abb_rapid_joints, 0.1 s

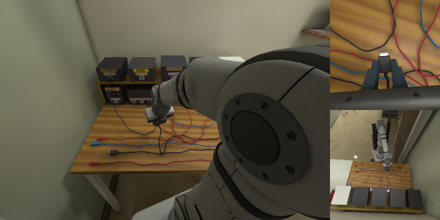R joints 2 -10 136 3 32 -5, 435 -9 894, 38 1 -93, 1 -100 -1, 20. Torso joints 319. Base. Head -21 41. Camera 2 119 1359, 70 -27 -66, -36 -93 0
MoveAbsJ [2.2,-9.6,135.9,2.6,31.7,-4.6], vmax, fine, tool0;
g_MoveTo 19.9;
Set_torso [319.0];
Set_base [0.0,0.0,0.0];
Set_head [-21.2,41.0];

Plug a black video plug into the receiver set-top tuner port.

MoveAbsJ [11.4,-10.8,137.1,4.7,32.0,-10.5], vmax, fine, tool0;
g_MoveTo 0.0;
Set_base [0.1,0.0,0.0];
